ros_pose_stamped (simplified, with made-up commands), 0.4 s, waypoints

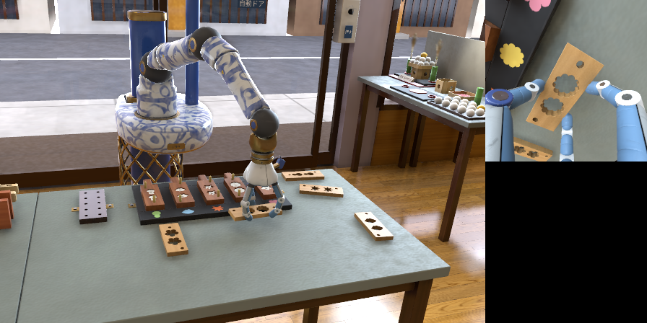R 630 190 51, 0 0 -100, 100 5 0, 64, tips 0 -42 147, 32 21 146, -33 21 146. Base. Camera 1715 -233 664, -88 30 -37, 30 95 5
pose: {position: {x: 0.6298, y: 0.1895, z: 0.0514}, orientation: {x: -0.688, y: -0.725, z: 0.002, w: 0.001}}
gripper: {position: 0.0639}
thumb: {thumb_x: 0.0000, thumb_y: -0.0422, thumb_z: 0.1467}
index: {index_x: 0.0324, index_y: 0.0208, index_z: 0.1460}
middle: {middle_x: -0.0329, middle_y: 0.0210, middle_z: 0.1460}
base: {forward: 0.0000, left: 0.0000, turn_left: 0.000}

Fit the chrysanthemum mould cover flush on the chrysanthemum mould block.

pose: {position: {x: 0.5808, y: 0.1955, z: 0.0789}, orientation: {x: -0.534, y: -0.846, z: 0.005, w: 0.000}}
gripper: {position: 0.0490}
thumb: {thumb_x: 0.0000, thumb_y: -0.0317, thumb_z: 0.1447}
index: {index_x: 0.0289, index_y: 0.0125, index_z: 0.1449}
middle: {middle_x: -0.0308, middle_y: 0.0117, middle_z: 0.1452}
